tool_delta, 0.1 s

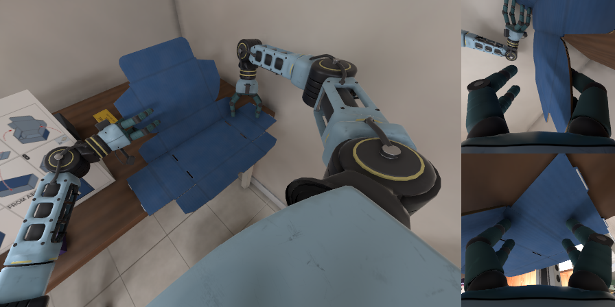R 60 490 544, -2 94 -33, 100 0 -6, 81, tips 18 -48 131, 19 49 131, -19 49 131, -19 -48 131. L -255 374 391, 62 7 78, -70 50 51, 62, tips 19 39 131, 19 -39 131, -19 -38 131, -19 39 131. Base. Head -39 55. Camera 1293, 0 82 57, 100 0 0

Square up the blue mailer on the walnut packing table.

R502500510499498499497t500498501i500495501m500500501r500500500 L524449489518514547507t500504500i500495500m500495500r500505500 B500500500
